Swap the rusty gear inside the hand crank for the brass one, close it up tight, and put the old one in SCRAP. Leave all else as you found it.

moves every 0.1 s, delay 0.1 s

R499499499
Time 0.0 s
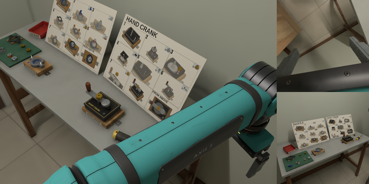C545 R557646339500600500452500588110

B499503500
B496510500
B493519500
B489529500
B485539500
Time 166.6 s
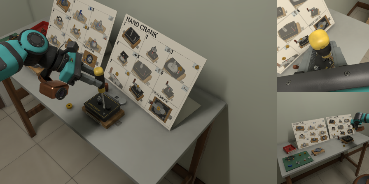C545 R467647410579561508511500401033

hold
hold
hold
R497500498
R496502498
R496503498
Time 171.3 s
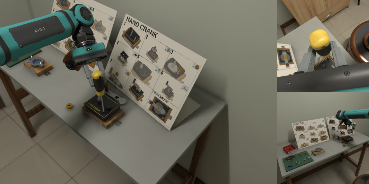C545 R465651410532562428409500459033

R501480496503505495500
R502476494506508490500
R504477492511513482500
R508493491516516478500
R511502489520520474500
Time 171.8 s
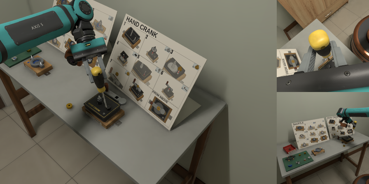C545 R466645408532564430406513469033

R511506487522521472500
R511509487524523472500
R511511487524523472500
R511512487525524473500
R512514487525524474500
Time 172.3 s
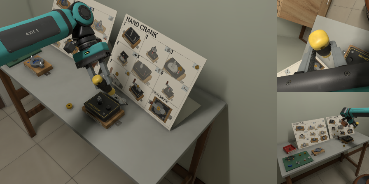C545 R471649404537571440414550506033

R512515487526525475500
R511516487527526476500
R511517487527526477500
R511518487527526478500
R511520487527526478500
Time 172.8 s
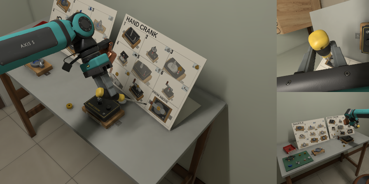C545 R476655399543577452443564552033

R511521487528527479500
R511522487528528480500
R511524488529528481500
R511526488529528482500
R511528488529528483500
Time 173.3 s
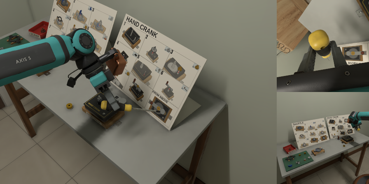C545 R480664395548580464485548587033

R511531487530528484500
R511535488530528485500
R510542488530528486500
R509549488529527488500
R508552490524522491500
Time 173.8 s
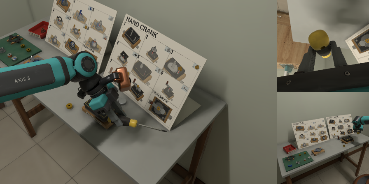C545 R485678390553581477527509596033

R505550493518516493500
R503541496511509496500
R500531498
R499522499
R499517499
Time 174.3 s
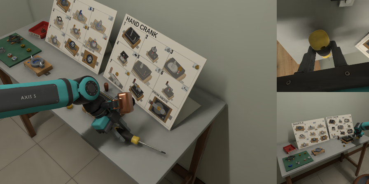C545 R487695388556581484543488589033

R499512499
hold
hold
hold
R500500499500500500512
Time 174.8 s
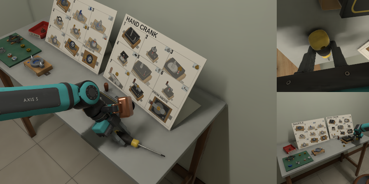C545 R487699388556581484543488589033

hold
hold
hold
R499497500
R499488500
R499478500
